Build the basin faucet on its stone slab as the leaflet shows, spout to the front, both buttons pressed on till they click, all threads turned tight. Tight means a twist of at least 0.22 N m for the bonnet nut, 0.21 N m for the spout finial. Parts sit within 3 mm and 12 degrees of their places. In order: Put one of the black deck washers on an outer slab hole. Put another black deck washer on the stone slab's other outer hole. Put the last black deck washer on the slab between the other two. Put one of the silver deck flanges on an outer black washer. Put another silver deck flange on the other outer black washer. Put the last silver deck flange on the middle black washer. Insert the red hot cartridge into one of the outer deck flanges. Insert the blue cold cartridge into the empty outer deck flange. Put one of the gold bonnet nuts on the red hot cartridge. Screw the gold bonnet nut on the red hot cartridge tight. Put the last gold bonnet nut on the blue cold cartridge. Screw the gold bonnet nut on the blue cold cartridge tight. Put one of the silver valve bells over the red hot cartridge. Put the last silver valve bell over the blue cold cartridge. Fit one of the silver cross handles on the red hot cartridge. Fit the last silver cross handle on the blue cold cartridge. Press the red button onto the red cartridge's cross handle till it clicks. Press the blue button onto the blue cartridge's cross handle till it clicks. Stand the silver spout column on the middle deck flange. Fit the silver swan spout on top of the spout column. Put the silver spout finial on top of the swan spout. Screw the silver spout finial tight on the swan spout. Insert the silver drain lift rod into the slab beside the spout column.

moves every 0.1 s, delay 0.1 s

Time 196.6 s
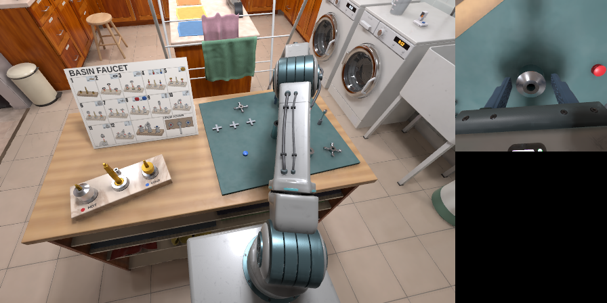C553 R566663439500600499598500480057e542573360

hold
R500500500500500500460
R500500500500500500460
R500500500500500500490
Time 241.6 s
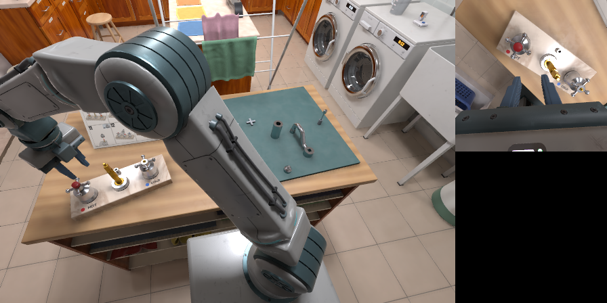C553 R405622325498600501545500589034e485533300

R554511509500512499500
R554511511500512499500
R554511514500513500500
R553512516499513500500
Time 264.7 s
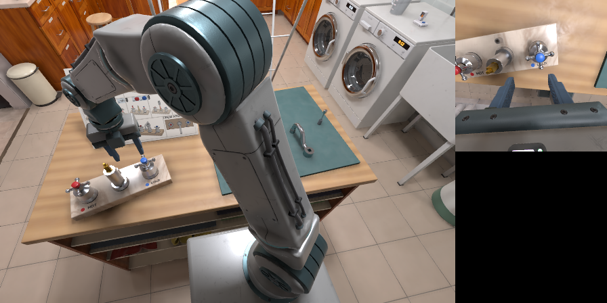C553 R433625339500600499594500534056e497526298

R536505507500519500500
R537505508500519500500
R537506508500519499500
R537506508500519499500
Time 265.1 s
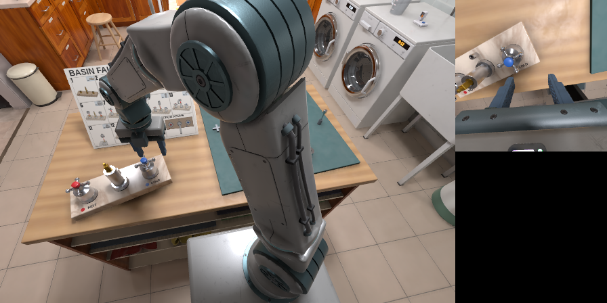C553 R449627343500600499600500505056e505522295

R536506507500519500500
R536506507500520500500
R537506507500520500500
R536506508500519500500
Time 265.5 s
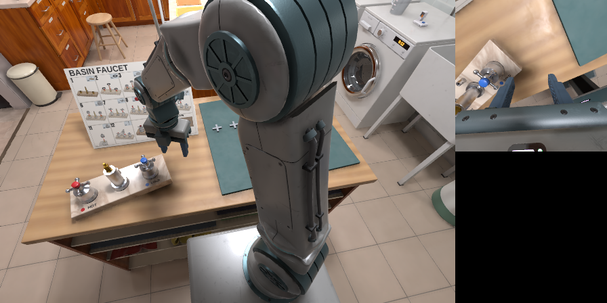C553 R464630346500600499597500476056e511520293

R537506508500519500500
R536505508500519499500
R536506507500519499500
R537506507500519500500
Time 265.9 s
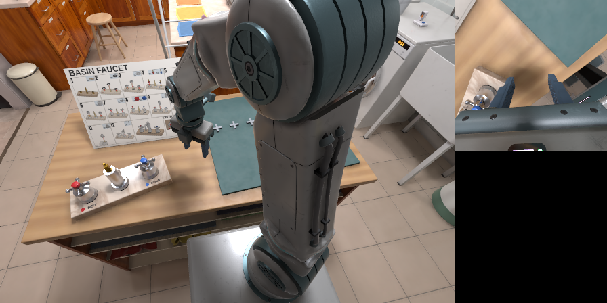C553 R480632349500600499586500450056e516519291

R537506508500520500500
R537506508500520500500
R536506508500519500500
R536505508500519499500
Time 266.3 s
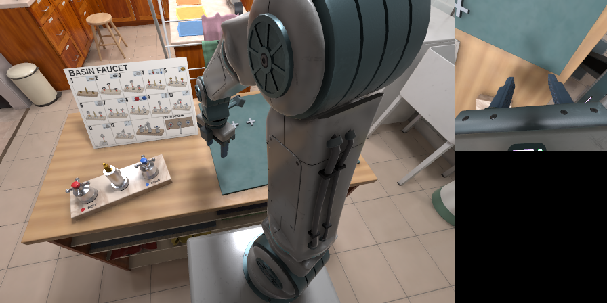C553 R495635352499600499568500427056e520518291

R537506507500519499500
R536506507500519500500
R537506508500519500500
R537506508500520500500
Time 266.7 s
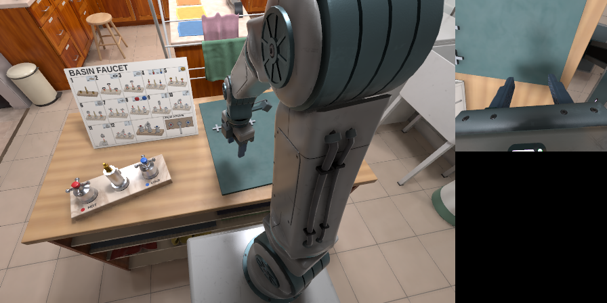C553 R511637355499600499545500411056e523518293

R536506507500520499500
R536506507500519499500
R537506507500519500500
R537506508500519500500
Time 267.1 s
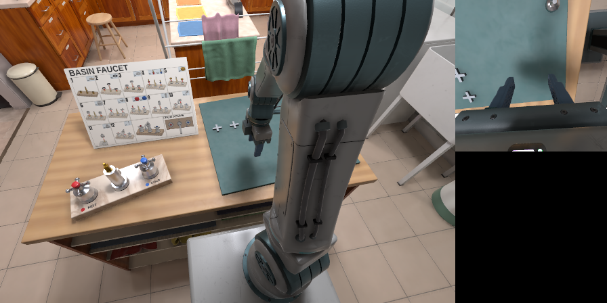C553 R526640359499600499517499402056e524519296

R537506508500519499500
R536506508500520499500
R536506508500519500500e500506517
R537506508500519500500
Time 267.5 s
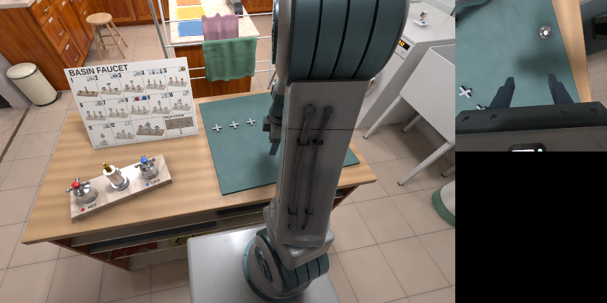C553 R542643362500600499488499401056e525520302

R536506507500519500500
R536506507500520500500
R537506507500520499500
R537506508500519499500
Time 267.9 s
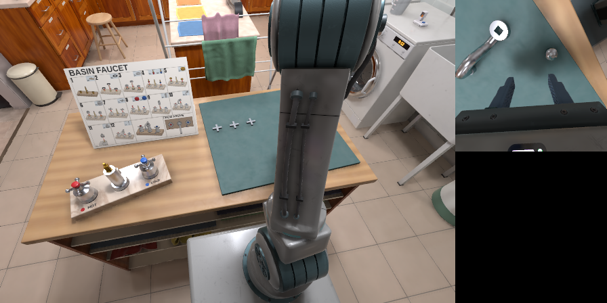C553 R557645365499600499460499408056e526523311

R536506508500519500500
R536506508501519500500
R535507507501518499500
R527512505500514499500
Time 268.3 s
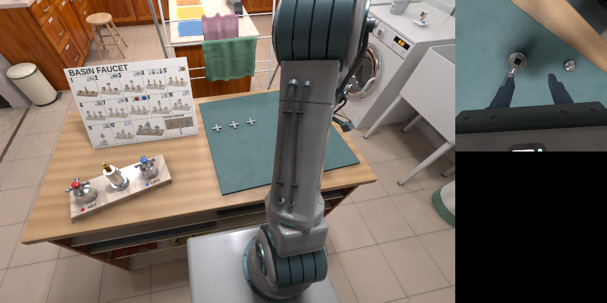C553 R572648369499600500436499423056e530528320

R517516503500509500500
R508511502500505500500
hold
R500500500
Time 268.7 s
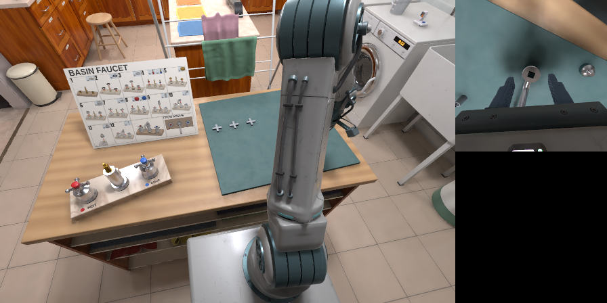C553 R579653370499600499427499432056e533532327

hold
R500501500
R500507500
R500515500
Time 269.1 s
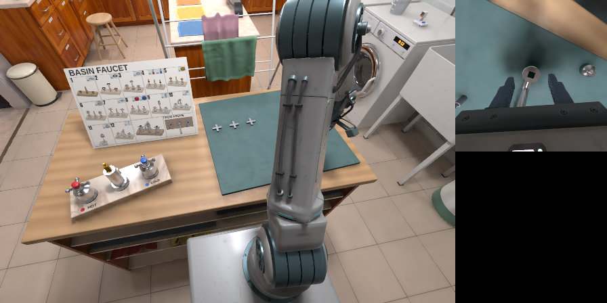C553 R579653370500600499427499432056e533533327

R500520500
R499521500
R500517500
R500514500500500500489
